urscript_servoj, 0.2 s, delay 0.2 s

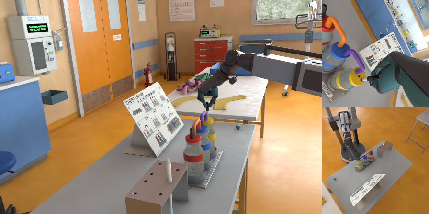R joints 15 97 143 16 -62 -50, 759 -143 1004, 10 -23 -97, 89 45 -1, 3, tips 16 41 121, 21 58 121, 4 58 121, -8 32 79, -18 32 70. Torso joints 627. Base. Camera 228 927 1374, 57 -77 -30, -82 -58 -6
servoj([0.2637, 1.6923, 0.143, 0.2866, -1.0766, -0.8734])
rq_move(248)
set_thumb([0.016, 0.041, 0.121])
set_index([0.021, 0.058, 0.121])
set_middle([0.004, 0.058, 0.121])
set_ring([-0.008, 0.032, 0.079])
set_little([-0.018, 0.032, 0.070])
set_torso([0.627])
set_base([0.000, 0.000, 0.0000])

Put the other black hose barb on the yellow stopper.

servoj([0.2646, 1.6820, 0.143, 0.2899, -1.0681, -0.8771])
rq_move(255)
set_thumb([0.015, 0.048, 0.119])
set_index([0.021, 0.055, 0.120])
set_middle([0.005, 0.053, 0.119])
set_ring([-0.008, 0.032, 0.078])
set_base([0.000, 0.000, -0.0001])
